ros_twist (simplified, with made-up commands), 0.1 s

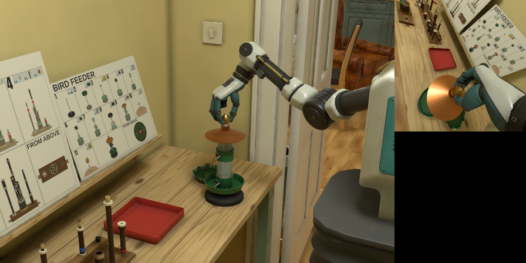R 577 -427 1049, -1 0 -100, 74 68 0, 17, tips 13 28 124, 26 60 126, 6 61 125, -10 40 61, -21 40 55. Base. Camera -52 1034 1623, 42 -83 -36, -89 -45 0

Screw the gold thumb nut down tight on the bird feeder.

twist: {linear: {x: 0.000, y: 0.000, z: 0.000}, angular: {x: -0.01, y: 0.00, z: -1.80}}
gripper: {position: 0.003}
thumb: {thumb_x: 0.000, thumb_y: 0.000, thumb_z: 0.000}
index: {index_x: 0.000, index_y: 0.000, index_z: 0.000}
middle: {middle_x: 0.000, middle_y: 0.000, middle_z: 0.000}
ring: {ring_x: 0.000, ring_y: 0.000, ring_z: 0.000}
little: {little_x: 0.000, little_y: 0.000, little_z: 0.000}
cmd_vel: {linear: {x: 0.000, y: 0.000}, angular: {z: 0.00}}
